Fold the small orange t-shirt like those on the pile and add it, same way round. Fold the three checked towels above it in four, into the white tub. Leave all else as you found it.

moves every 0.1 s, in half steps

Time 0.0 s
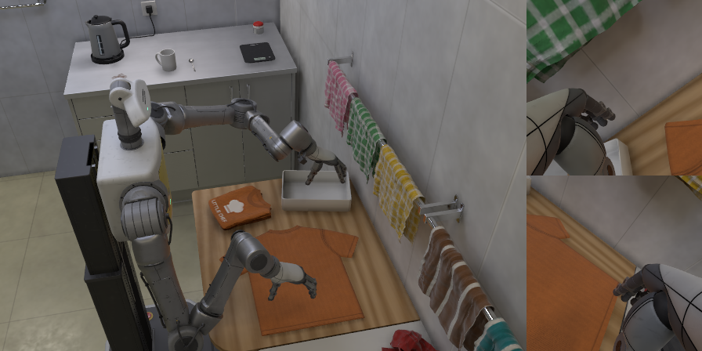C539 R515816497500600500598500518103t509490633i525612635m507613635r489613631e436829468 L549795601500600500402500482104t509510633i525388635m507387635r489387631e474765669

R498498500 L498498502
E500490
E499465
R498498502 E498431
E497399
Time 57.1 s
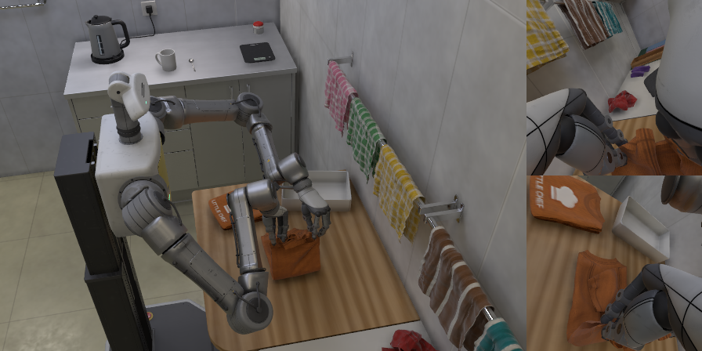C539 R504807544506594466535530589000t517542635i526556636m506555635r489551631e486792463 L537807550506595468436528571000t517460634i527445636m504444636r489449631e478757663

R489508551492500499500t505537482e546468537 L489508551496502499500t504465483
R489512551492500499500t505537482e543466540 L491510551496502499500t504465483
R489512549492500499500t505537482e541466540 L491512549496500499500t504465483
R489514547492500499500t505537482e539468542 L489516547496500499500t504465483
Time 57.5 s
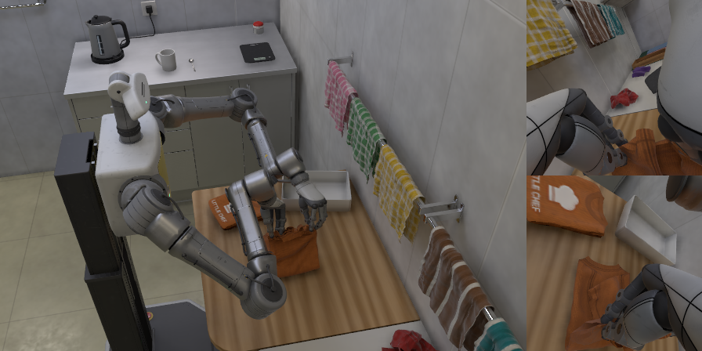C539 R502809554507591460535536587000t517542635i526556636m506555635r489551631e495785471 L535809560507593465436531571000t517460634i527445636m504444636r489449631e473758672

R490516545494500499500t505537482e535468543 L490516545496500501500t504465483
R490518545494498499500t505537482e531468542 L490518545496500499500t504465483
R488520543494498499500t505537482e531466544 L490520543496500499500t504465483
R488524543492500499500t505537482e524478547 L490524541496500499500t504465483
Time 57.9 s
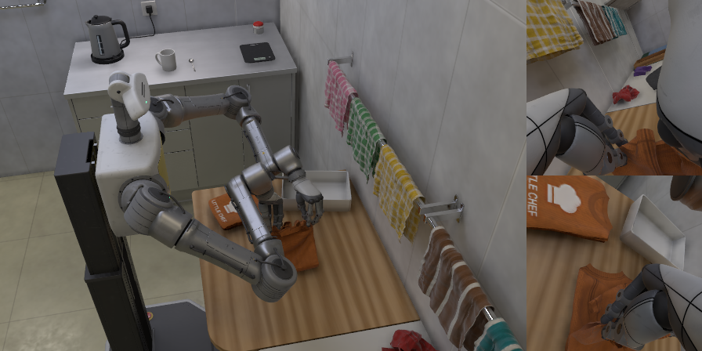C539 R500813564508589455535540585000t517542635i526556636m506555635r489551631e502778481 L533813570507592462436533570000t517460634i527445636m504444636r489449631e467759679

R490528541492500499500t505537482e515490550 L492528541496500499500t504465483
R490530541494500499500t505537482e516486548 L491532539496500499500t504465483
R489532537494500497500t505537482e514484545 L491534539494500499500t504465483
R490534535494500497500t505537482e506496546 L492534535t504465483
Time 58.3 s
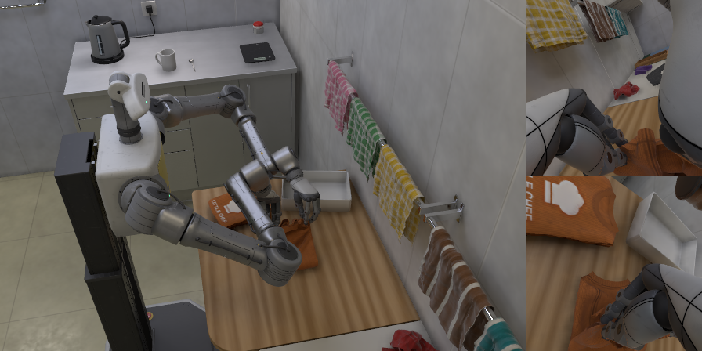C539 R498820572509586449535545582000t517542635i526556636m506555635r489551631e506775492 L532820578507591459437536569000t517460634i527445636m504445636r489449631e461761684

R490536535494500499500t505537482 L492536533496500499500t504465483
R490538531492500499500t505537482 L492538531496500499500t504465483
R493538529492500499500t505537482 L495538530494500499500t504465483
R493540527492500499500t505537482 L495538528494500499500t504465483
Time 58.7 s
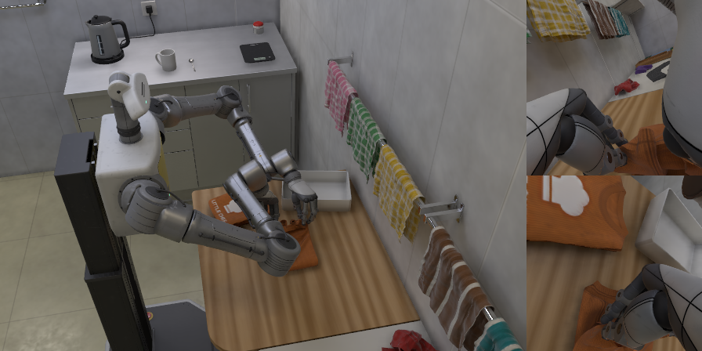C539 R497828579510582444536549579000t517542635i526556636m506555635r489551631e505777502 L531828585508589456437539567000t517460634i527445636m504445636r489449631e457763686

R492538523494500499500t505537482 L494540523496500499500t504465483
R492536519494500497500t505537482 L494536519496500499500t504465483
R493532515496500497500t505537482 L496530513t504465483
R494524509496500499500t505537482 L496524509498500500500t504465483
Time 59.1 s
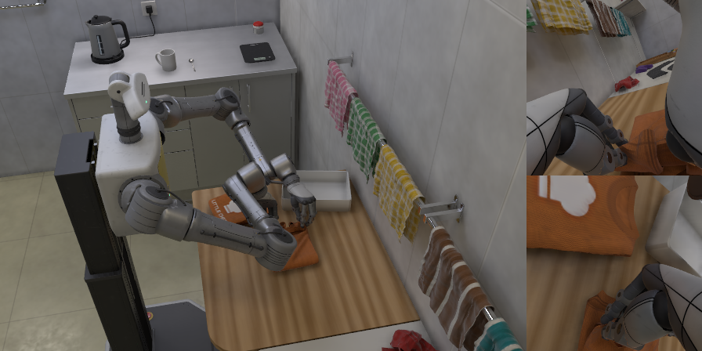C539 R496836584511579440537553577000t517542635i526556636m506555635r489552631e503781509 L530836590508588453437541566000t517460634i527445636m504445636r489449631e455766687

R497514504t505537482 L497514506t504465483
Rt505537482 Lt504465483
Rt505537482 Lt504465483
R496498497t505537482 Lt504465483
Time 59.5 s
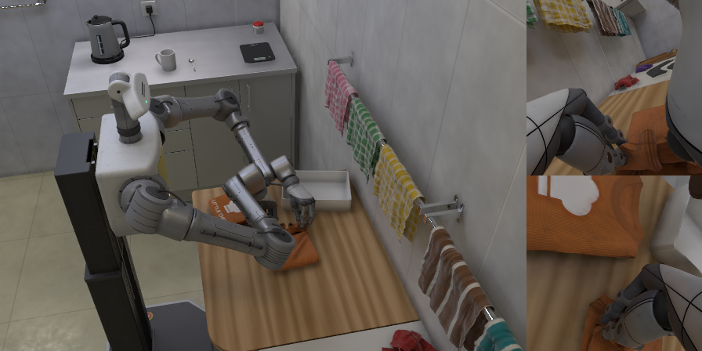C539 R496838584511579439537553576000t517542635i526556636m506555635r489552631e502781510 L530838591508588452437542566000t517460634i527445636m504445636r489449631e454767687

Rt505537482 Lt504465483
Rt505537482 Lt504465483
Rt505537482 Lt504465483
R499500496t505537482 Lt504465483
Rt505537482 Lt504465483
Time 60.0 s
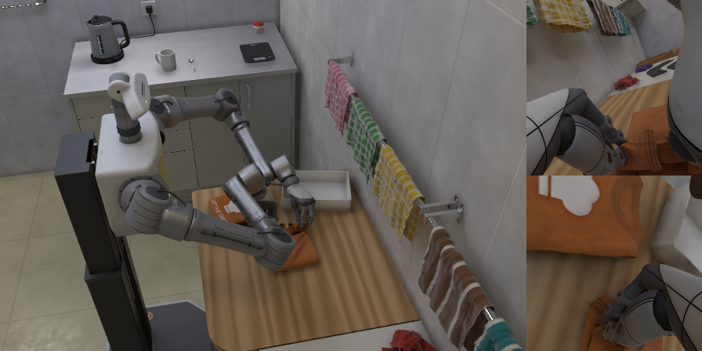C539 R496838584511579440537553576000t517542635i526556636m506555635r489552631e502781510 L530838591508588452437541566000t517460634i527445636m504445636r489449631e454766687

Rt505537482 Lt504465483
Rt505537482 Lt504465483
Rt505537482 Lt504465483
Rt505537482 Lt504465483
Rt505537482 Lt504465483
Rt505537482 Lt504465483
Rt505537482 Lt504465483
Rt505537482 Lt504465483
Rt505537482 Lt504465483
Rt505537482 Lt504465483
Rt505537482 Lt504465483
Rt505537482 Lt504465483
Rt505537482 Lt504465483
Rt505537482 Lt504465483
Rt505537482 Lt504465483
Rt505537482 Lt504465483
Rt505537482 Lt504465483
Rt505537482 Lt504465483
Rt505537482 Lt504465483
Rt505537482 Lt504465483
Rt505537482 Lt504465483
Rt505537482 Lt504465483
Rt505537482 Lt504465483
Rt505537482 Lt504465483
Rt505537482 Lt504465483
Rt505537482 Lt504465483
Rt505537482 Lt504465483
Rt505537482 Lt504465483
Rt505537482 Lt504465483
Rt505537482 Lt504465483
Rt505537482 Lt504465483
Rt505537482 Lt504465483
Rt505537482 Lt504465483
Rt505537482 Lt504465483
Rt505537482 Lt504465483
Rt505537482 Lt504465483
Rt505537482 Lt504465483
Rt505537482 Lt504465483
Rt505537482 Lt504465483
Rt505537482 Lt504465483
Rt505537482 Lt504465483
Rt505537482 Lt504465483
Rt505537482 Lt504465483
Rt505537482 Lt504465483
Rt505537482 Lt504465483
Rt505537482 Lt504465483
Rt505537482 Lt504465483
Rt505537482 Lt504465483
Rt505537482 Lt504465483
Rt505537482 Lt504465483
Rt505537482 Lt504465483
Rt505537482 Lt504465483
Rt505537482 Lt504465483
Rt505537482 Lt504465483
Rt505537482 Lt504465483
Rt505537482 Lt504465483
Rt505537482 Lt504465483
Rt505537482 Lt504465483
Rt505537482 Lt504465483
Rt505537482 Lt504465483
Rt505537482 Lt504465483
Rt505537482 Lt504465483
Rt505537482 Lt504465483
Rt505537482 Lt504465483
Rt505537482 Lt504465483
Rt505537482 Lt504465483
Rt505537482 Lt504465483
Rt505537482 Lt504465483
Rt505537482 Lt504465483
Rt505537482 Lt504465483
Rt505537482 Lt504465483
Rt505537482 Lt504465483
Rt505537482 Lt504465483
Rt505537482 Lt504465483
Rt505537482 Lt504465483
Rt505537482 Lt504465483
Rt505537482 Lt504465483
Rt505537482 Lt504465483
Rt505537482 Lt504465483
Rt505537482 Lt504465483
Rt505537482 Lt504465483
Rt505537482 Lt504465483
Rt505537482 Lt504465483
Rt505537482 Lt504465483
Rt505537482 Lt504465483
Rt505537482 Lt504465483
R497500495t505537482 L499502496t504465483
R495506493t505537482 L499508494t504465483
R496510491t505537482 L499512492t504465483
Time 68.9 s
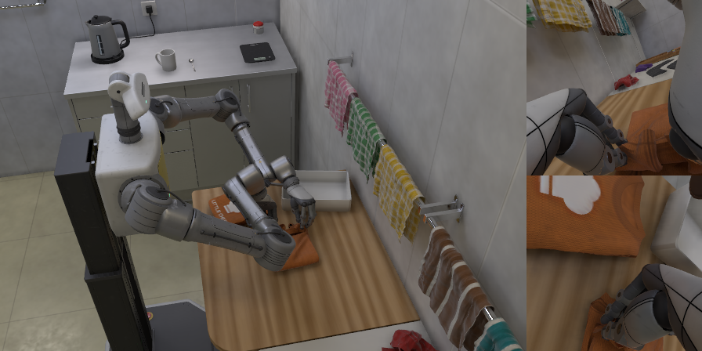C539 R496839584511579440537553576000t517542635i526556636m506555635r489552631e502782509 L530839590508588452437541566000t517460634i527445636m504445636r489449631e455767686

R496510491t505537482 L498512489t504465483
R497508493t505537482 L499508492t504465483
Rt505537482 Lt504465483
Rt505537482 Lt504465483
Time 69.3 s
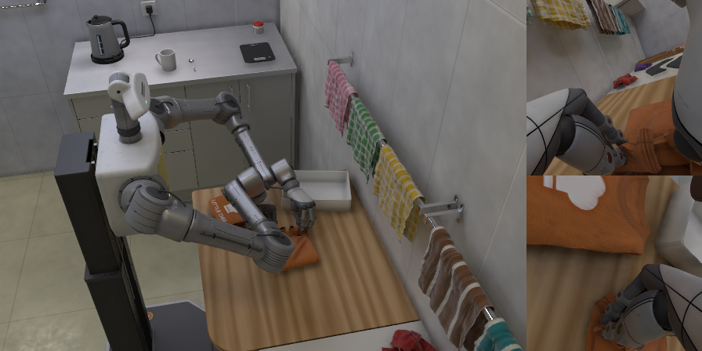C539 R495841583511579440536553576000t517542635i526556636m506555635r489551631e501783508 L530841589508588452437541566000t517460634i527445636m504445636r489449631e455769685

Rt505537482 Lt504465483
Rt505537482 Lt504465483
Rt505536482i495480490m500491495 Lt504465484i493522490r500499500
R496496499t502523490i497490496m501500498r499508501 L498496502t502478491i496510496m502502497r499492501
R493492503t498496498i500511500m501512500r499521501 L497492506t499502498i499489500m502484500r499478502
R493490507506500501500t496476500i500522500m500525501r500530500 L497490508504500499500t497520500i500476501m502473500r500467502
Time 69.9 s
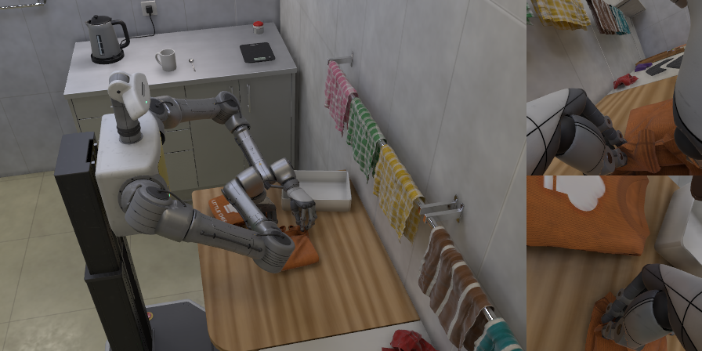C539 R495840583511579440537553576000t517543634i525559636m507560635r488560632e501783509 L530840590508588452437541566002t517460634i526442637m506440635r488440633e455768686

R495490507510500502500t495472500i500525499m500521500 L499490508508500499500t496524500i500475499m501476500r500477500
R497490506512500500500i500519499m500516500 L497490506508500499500t497521500i499482498m500486500r501490498
R497490506512500500500t499493499i500508499r500505499 L497492506508500501500t499508500i499491499r500497498
R497492508512502502500 L497492508510500502500t500501500i500497500
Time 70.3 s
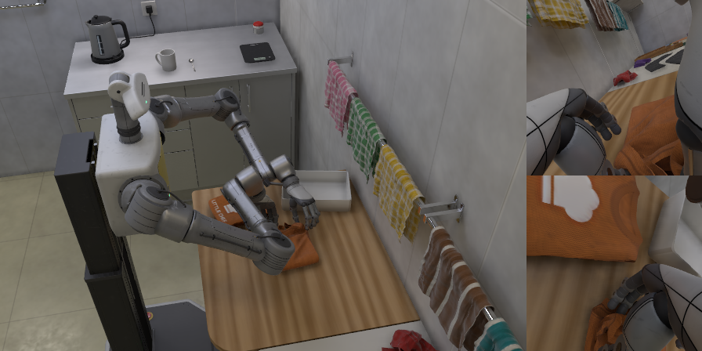C539 R494838585511583446536547580050t513517634i525584635m507583635r489583632e501783506 L530839592508590457437538568050t513483634i525417635m506416635r489417632e455766687

R497492508512502502500r500501500 L496492509510498502500i500499500
R495492507512500502500i500499500 L497492508508500501500
R495492507512498502500 L497490508508500501500
R497492508510500502500 L497490506508500501500
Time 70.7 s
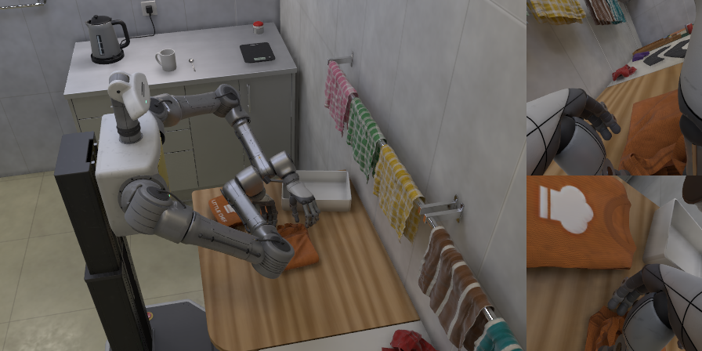C539 R494837588509588453535541584050t513517634i525584635m507583635r489584632e501784504 L530837595507593463436533570050t513482634i525416635m506416635r488415632e455762688

R497492508510500502500 L495492505510500502500
R497492508510500502500 L495490507510500502500
R497492506510500502500 L497492508508500501500
R497494504 L497496504
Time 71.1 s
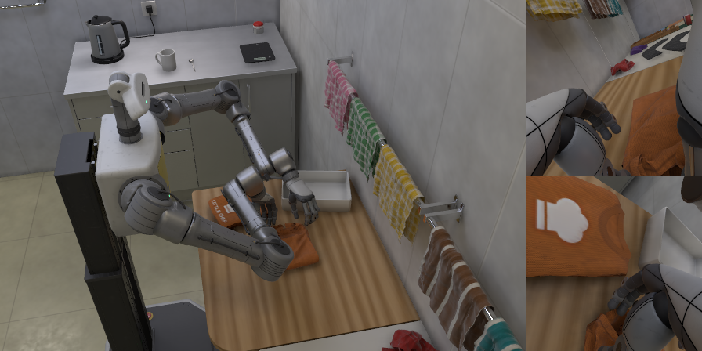C539 R493836590507591459535536586049t513517634i525583635m507583635r489584632e500785502 L529836597506595469436528572050t513482634i525416635m506416635r488415632e456758689

L498496500
hold
hold
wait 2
L499498496
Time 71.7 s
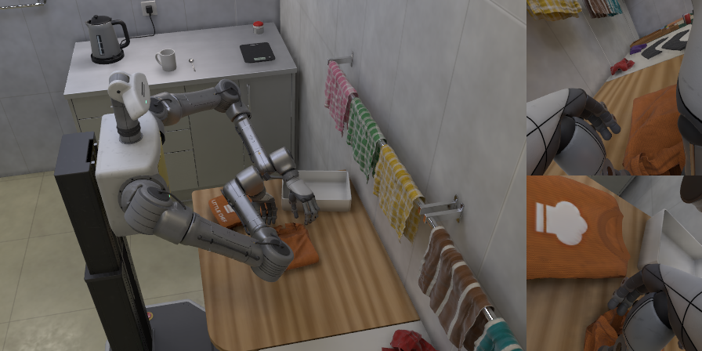C539 R493836590507591460535536587049t513517634i525583635m507583635r489584632e500785502 L529836597506595469436527572050t513482634i525416635m506416635r488415632e456758689

L499498492
hold
hold
hold
R496496497
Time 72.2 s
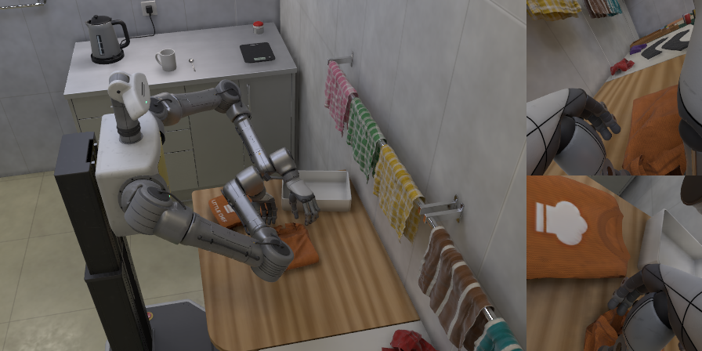C539 R493836590507591460535536587049t513517634i525583635m507583635r489584632e500785502 L529836596506595469436527572050t513482634i525416635m506416635r488415632e456758688

R496488497e504484499 L498488498e505486497
R498474498e504470499 L498474498e505472497
R500458498e502460500 L498458498e505458497
R498448498e502456500 L496448497e506448499
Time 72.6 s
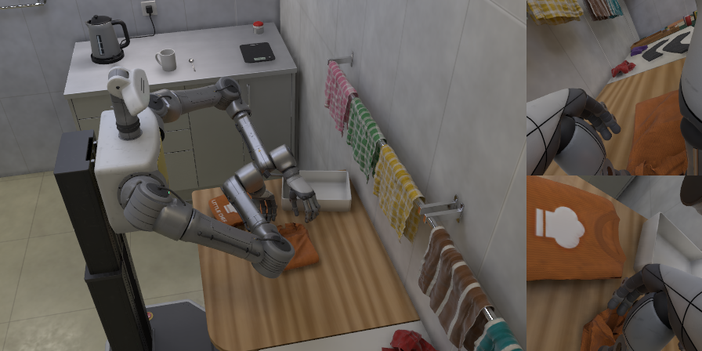C539 R493831590507591460535536587049t513517634i525583635m507583635r489584632e501780502 L529831597506595469436527572050t513482634i525416635m506416635r488415632e456753689

R498446498e502454500 L496446497e506448499
R498454498e500456500 L496454497e505454497
R498456498e500456500 L498456498e505454495
R498456498e500456500 L498454498e507454495
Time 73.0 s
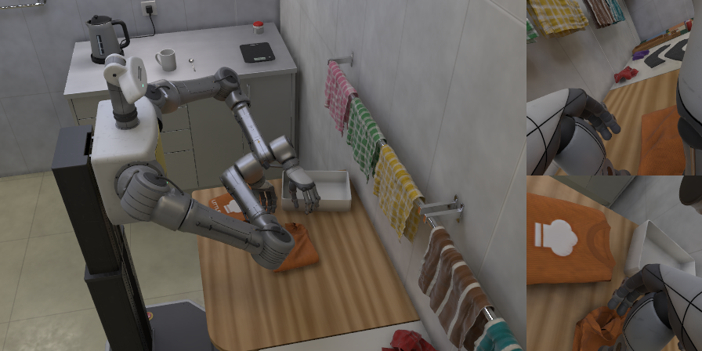C539 R493822590507591460535536587049t513517634i525583635m507583635r489584632e501771502 L529822597506595469436527572050t513482634i525416635m506416635r488415632e456743689

R498454498e502456500 L498454498e507454497
R498460498e500458500 L498460498e505458495
R498458498e500458500 L498458498e505456495
R496460497e498458500 L496460497e505458495
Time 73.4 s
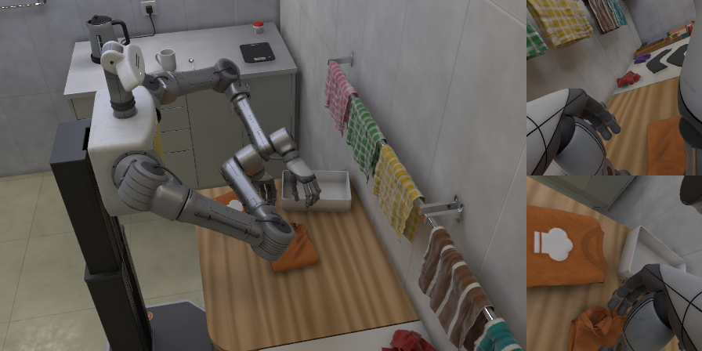C539 R493812590507591460535536587049t513517634i525583635m507583635r489584632e501762502 L529812597506595469436527572050t513482634i525416635m506416635r488415632e456735689

R496470497e498464500 L496470497e505466493
Le505484493
hold
R500498498
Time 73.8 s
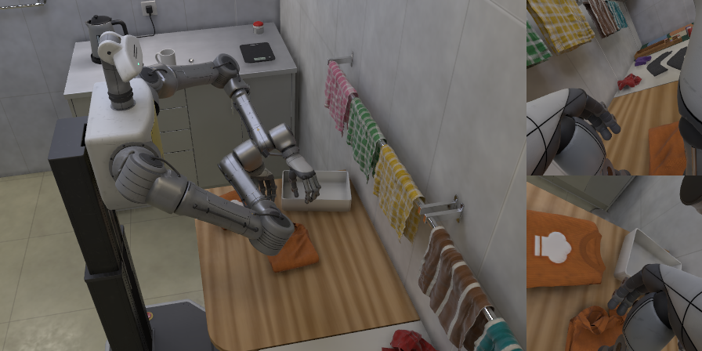C539 R493808590507591460535536587049t513517634i525583635m507583635r489584632e500757502 L529809596506595469436527572050t513482634i525416635m506416635r488415632e456731688

L500496498
hold
L497496495502500500500
R498498491502504498500 L499496494504502499500
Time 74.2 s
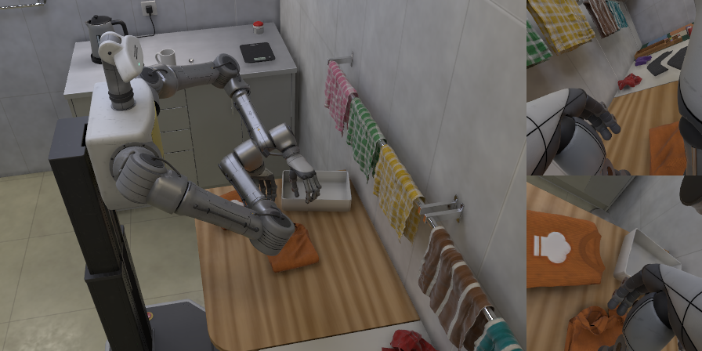C539 R493808590507591460535536587049t513517634i525583635m507583635r489584632e501757502 L529809597506595469436527572050t513482634i525416635m506416635r488415632e457730688

R497498481506508499500 L502498490504504499500
R500498469508512499500 L503498484506506501500
R501498462513516498500 L504498480508506501500
R500500453514520499500 L506498477510508500500
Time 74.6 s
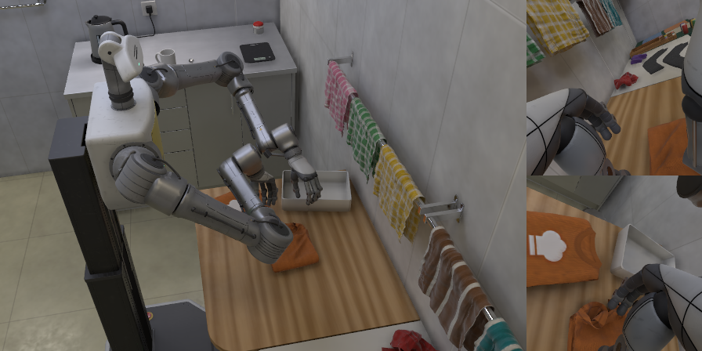C539 R493808586505593463541531586049t513517634i525583635m507583635r489584632e499760495 L530808595505596472438525575050t513482634i525416635m506416635r488415632e461727686

R499502449515522497500 L507500475512510500500
R500502447517522497500 L507500475514510501500
R499502449517524497500 L507500475514510501500
R499502451516524499500 L506500477514510501500
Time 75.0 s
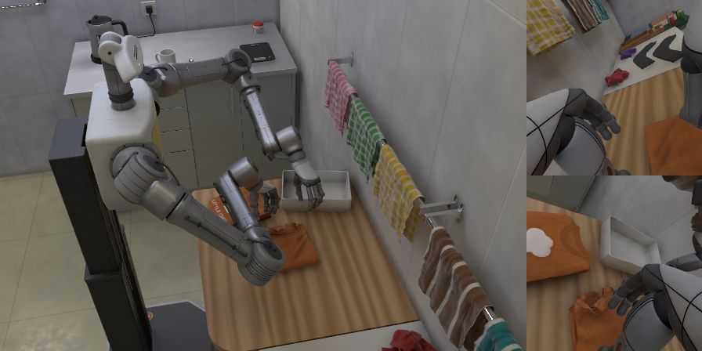C539 R493809577502597475555520581049t513517634i525583635m507583635r489584632e492765480 L532809590503598481443518580050t513482634i525416635m506416635r488415632e469721680

R498502453514524499500 L506500477514510501500
R500504453515524497500 L504502476512510500500
R500504455517524497500 L505502474512510500500
R500504457517522497500e460512440 L505502474512510500500
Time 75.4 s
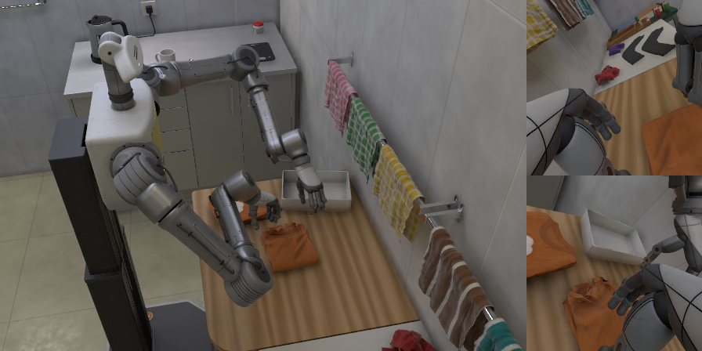C539 R494810566500599488570509571049t513517634i525583635m507583635r489584632e484769467 L533810586501600491450509586050t513482634i525416635m506416635r488415632e477714671

R502504458517522497500e461508446 L506502477514510501500
R501506460514524499500 L504502476512512500500
R503506464513524498500 L502502476510512500500
R502506468509526498500 L502502478508510501500
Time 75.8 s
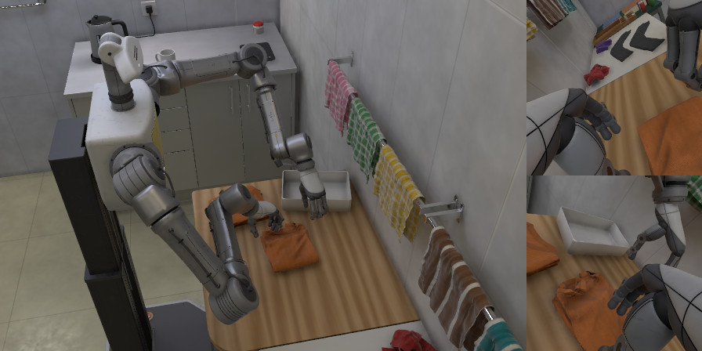C539 R494811559499600498580502560049t513517634i525583635m507583635r489584632e475772456 L535811581501600498457502590050t513482634i525416635m506416635r488415632e484707661

R503506470502528498500 L504504480504510501500
R503506470500530500500 L504504480500512500500
R503506470498530500500 L501506482500512500500
R503508472498528500500 L501506482500512500500
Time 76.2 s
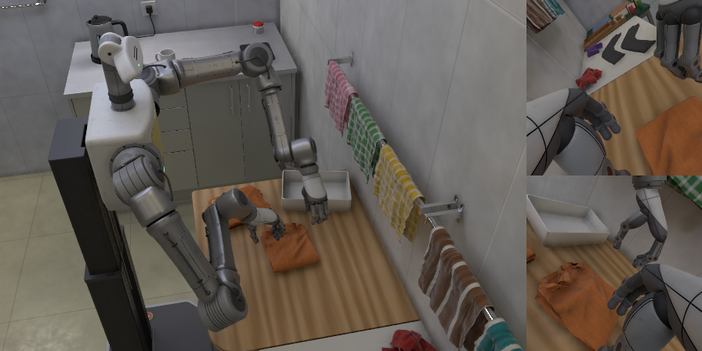C539 R496813552500600501592500540049t513518634i525583635m507583635r489584632e468776454 L536812577500600501465499594050t513482634i525416635m506416635r488415632e489701650

R503508472498528498500e482512499 L502506480500512500500
R503508472500528498500 L502506480500510500500
R503508474500530500500 L502508480500510498500
R502508476498530500500 L501510482500512498500
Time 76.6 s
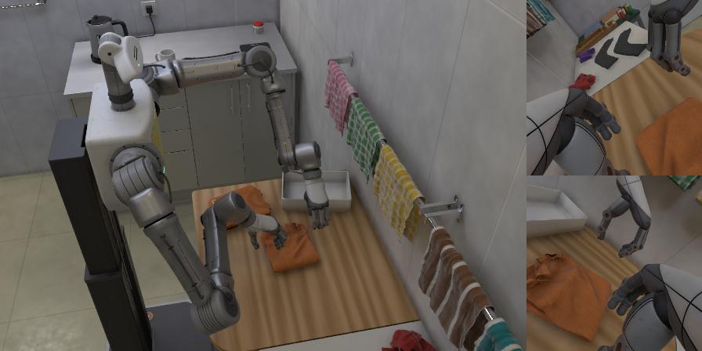C539 R497815546500600501598500520049t513518634i525583635m507583635r489584632e463779454 L537814573500600501472499596050t513482634i525416635m506416635r488415632e493697638

R502508478498528500500 L501508482500512500500
R502510478498528500500 L501508482500512500500
R502510478500528500500 L502510480500512500500
R500512478500528500500e486512510 L502510480500510500500
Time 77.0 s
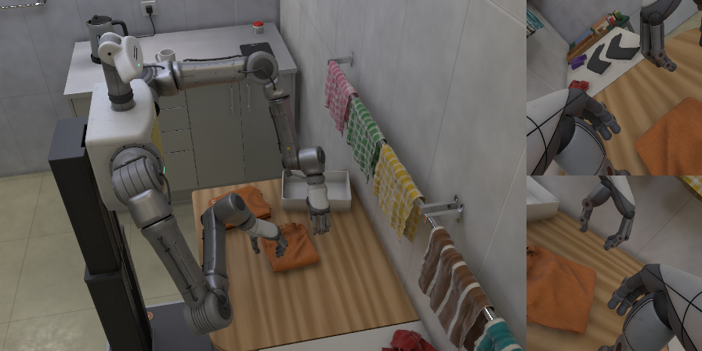C539 R498817541500600501600500499049t513517634i525583635m507583635r489584632e458783455 L538817568500600501481500598050t513482634i525416635m506416635r488415632e495697627

R502510480498528498500 L501510482500510500500
R501510484498526498500 L499510486500510500500e504518468
R500508488498524500500 L498508487500510500500e501520482
R499506492498518500500 L498506491500508500500
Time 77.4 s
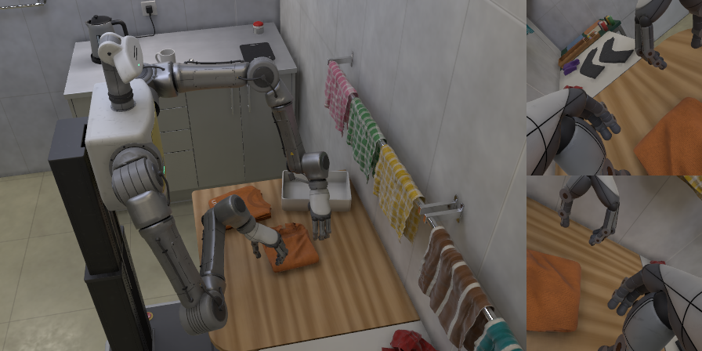C539 R498819537500600500598500482049t513517634i525583635m507583635r489584632e455786458 L539819565500600501488499599050t513482634i525416635m506416635r488415632e495699621

R499504494500512500500 L499504496
L498500498
hold
hold
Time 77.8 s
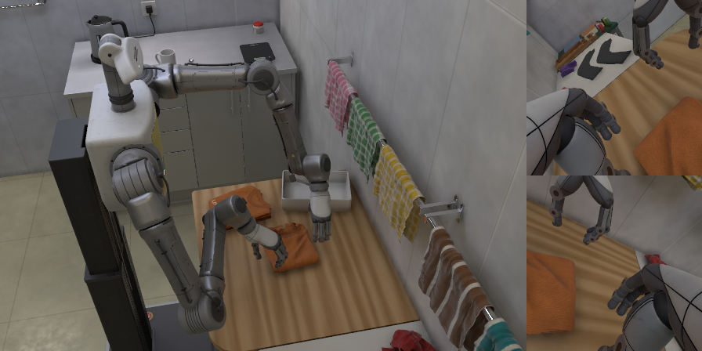C539 R499820536500600500597500475049t513517634i525583635m507583635r489584632e454787458 L539820564500600501490499600050t513482634i525416635m506416635r488415632e495700620

L498498502
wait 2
R497498504 L497498504
L497498506
R497498504
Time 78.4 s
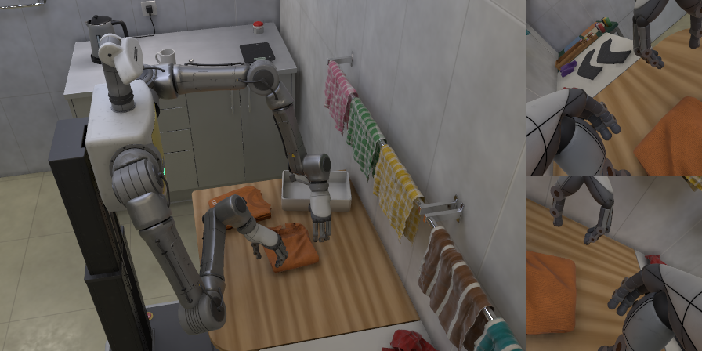C539 R499820536500600500597500475049t513517634i525583635m507583635r489584632e454787459 L539820564500600501490499600050t513482634i525416635m506416635r488415632e495700620

hold
hold
hold
R499498504500504500500t500503500i500498500m500498500r500497500 L496498499498502498500t500498500i500503500m500503500r500503500e501508506
R503500505500510500500t500504500m500499500 L496500497t500495500i500502500m500502500e501512508
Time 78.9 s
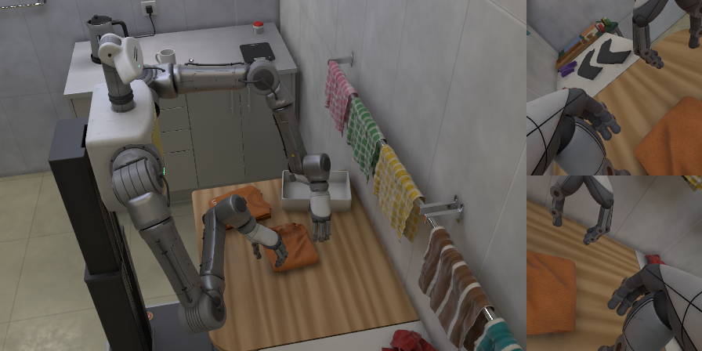C539 R499820537500600500597500474049t513518634i525583635m507583635r489584632e454787459 L539820564500600500491500600049t513482634i525417635m506417635r488416632e495701621

R506502509498516500500t501510499i499495500m500497500r500498500 L496502497500504500500t500499500i500501500r500501500e502518500
R506506511498520500500t500500501i499500500m499500500 L495506495500506502500t500497500i500502500m500501500r500501500
R510508514500524500500t500498500i500501500m500499500 L495508493500506500500t500501500i500501500
R510514514500528500500 L494514491500506500500e500524490
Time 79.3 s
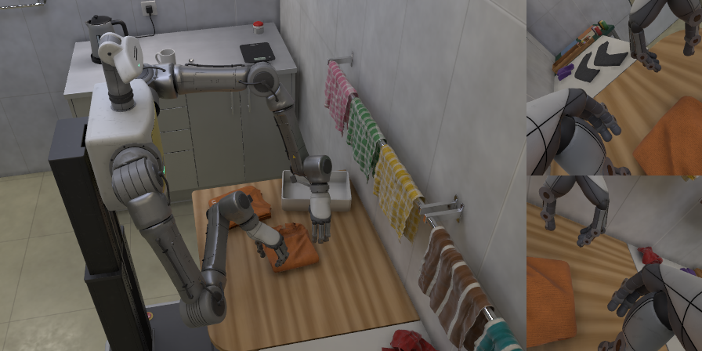C539 R500821538500600500593500463042t514523634i524580635m506581635r489582632e453790466 L539821563500600500494500600044t514479634i525419635m506419635r488418632e495703621

R509516516500528498500t500499500i501500500 L494516491500506500500t500501500e499530496
R511518516498528498500e465532567 L496518491498508500500
R511522516498530500500e442538581 L495522493498508500500
R507526516500530500500e444534581 L493524493500506500500e498538491
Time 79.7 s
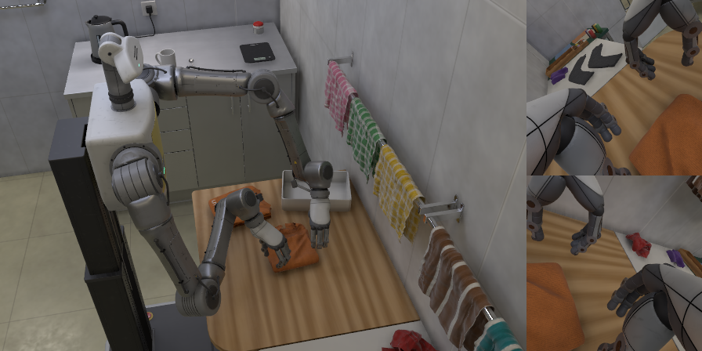C539 R504826542500600500582500442044t514520634i525581635m507581635r489582632e446797480 L538826561500600500500500600045t514480634i525419635m506419635r488418632e495709619

R505526517500528498500e463524570 L493526495500506500500e496542497
R507528518498526498500e476516563 L495528495e494546499
R507534516498522500500 L497532495498504500500e492550501
R507538516500516500500 L497536495e489554502
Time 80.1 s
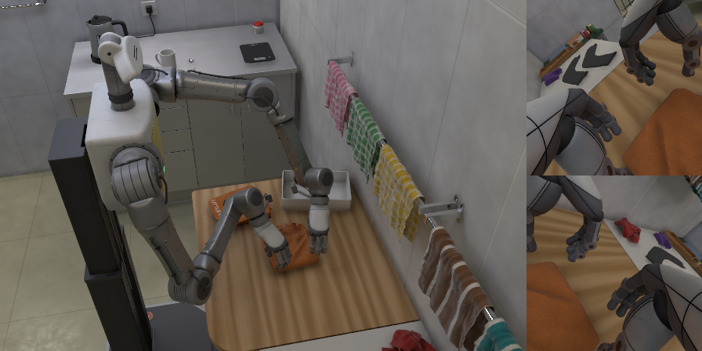C539 R505832545499600499569500428044t514520634i525581635m507581635r489582632e440800492 L538832559500600500503500600045t514480634i525419635m506419635r488418632e494717619

R505538515500512498500 L494540497e487556502
R503534515500510498500 L494536497e488552500
R500528512500508500500 L494528497e488542500
R499520506500506500500 L494518497e492532499
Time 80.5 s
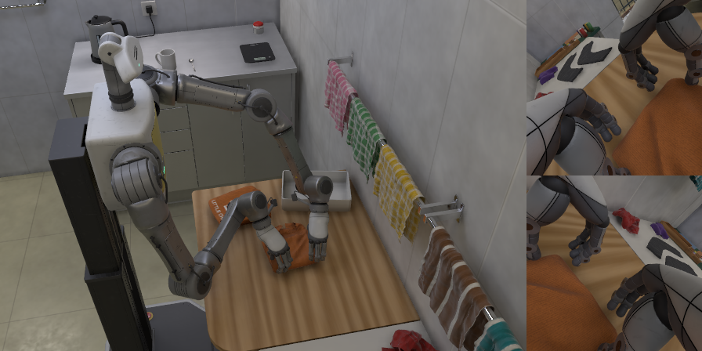C539 R507840548500600499563500423044t514520634i525581635m507581635r489582632e440801497 L537840558500600499504501600045t514480634i525419635m506419635r488418632e492727620

R500510502 L496508499e494520499
hold
hold
hold
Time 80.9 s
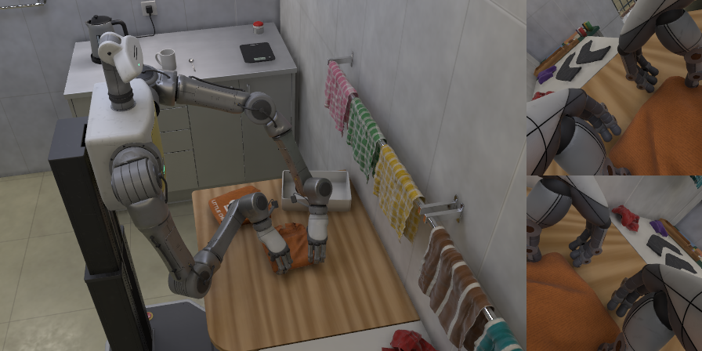C539 R507841548500600499562500422044t514520634i525581635m507581635r489582632e439801498 L537841558500600499504501600045t514480634i525419635m506419635r488418632e492729620

L500498502
R498500502 L500500502
R498504502 L498504500
R498506500 L496504499
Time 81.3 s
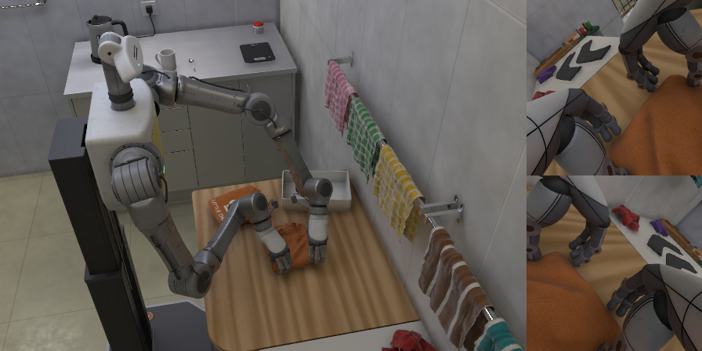C539 R507842548500600499562500422044t514520634i525581635m507581635r489582632e439801498 L537842558500600499504501600045t514480634i525419635m506419635r488418632e491730620

R498506500 L496504499
R498506500 L496504501
R498508500 L496504501
R498508500 L498504502
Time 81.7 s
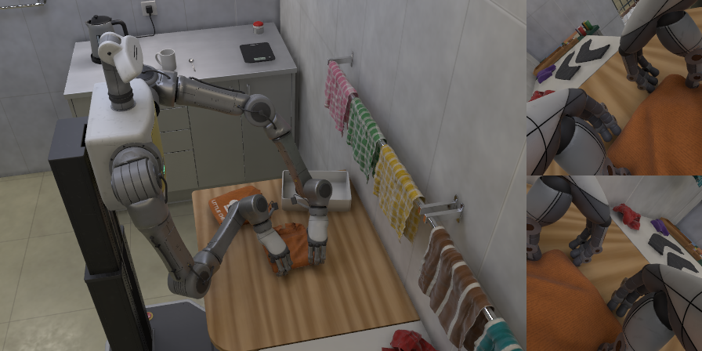C539 R507844548500600500562500422044t514520634i525581635m507581635r489582632e439801498 L537843558500600499504501600045t514480634i525419635m506419635r488418632e491731619

R498506500 L498504500
R498504502 L498504500
R498504502 L496504499
R498504500
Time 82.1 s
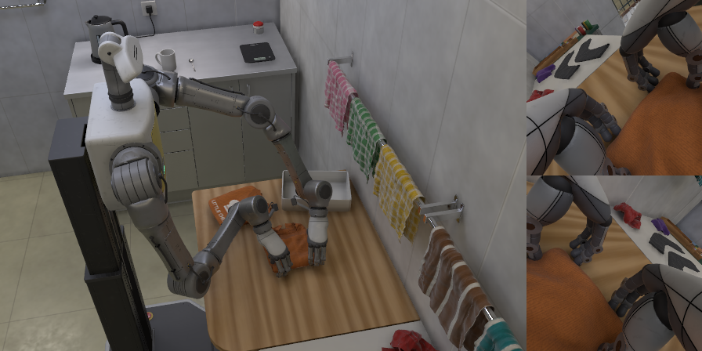C539 R507845548500600500562500422044t514521634i525581635m507581635r489582632e439801498 L537844558500600499504501600045t514480634i525419635m506419635r488418632e491733619

R498506500 L498500502
R498506500 L498500502
R498504500 L498502500
hold
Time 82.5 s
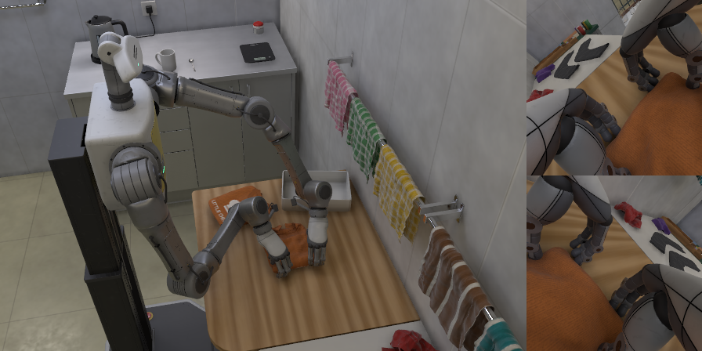C539 R507846548500600500562500422044t514521634i525581635m507581635r489582632e439801498 L537845558500600499504501600045t514480634i525419635m506419635r488418632e491733619

Rt500499500
hold
hold
hold
R498502500
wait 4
R498504500 L498502502
hold
R498504500 L496502499
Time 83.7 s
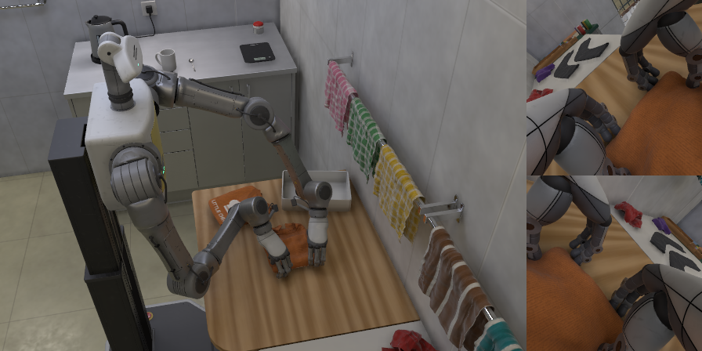C539 R507846548500600500562500422044t514520634i525581635m507581635r489582632e439801498 L537845558500600499504501600045t514480634i525419635m506419635r488418632e490734618

R498506500 L498502500
hold
Rt500499500 L498502502
hold
